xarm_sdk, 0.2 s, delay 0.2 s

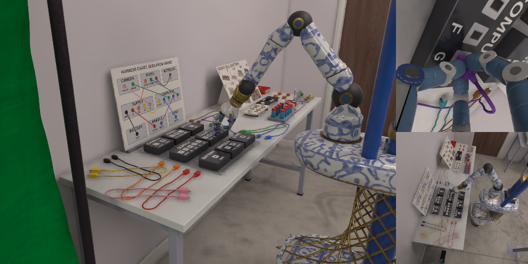R 590 65 860, 54 1 -84, 84 1 54, 5, tips 0 -5 142, 12 5 146, -12 5 145. Base. Camera -103 1365 1375, 49 -80 -34, -85 -53 0
arm.set_servo_cartesian([590.2, 64.5, 860.4, 147.5, -0.1, 91.0])
arm.set_gripper_position(28)
arm.move_thumb(0.0, -4.6, 142.5)
arm.move_index(12.3, 5.4, 145.7)
arm.move_middle(-12.0, 5.3, 145.4)
base.move(0.0, 0.0, 0.0)

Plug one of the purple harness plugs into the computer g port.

arm.set_servo_cartesian([590.3, 64.6, 858.1, 148.0, -0.1, 91.0])
arm.set_gripper_position(0)
arm.move_thumb(0.0, -1.1, 140.5)
arm.move_index(3.8, 1.4, 141.1)
arm.move_middle(-3.4, 1.8, 140.8)
base.move(0.0, -0.2, 0.0)
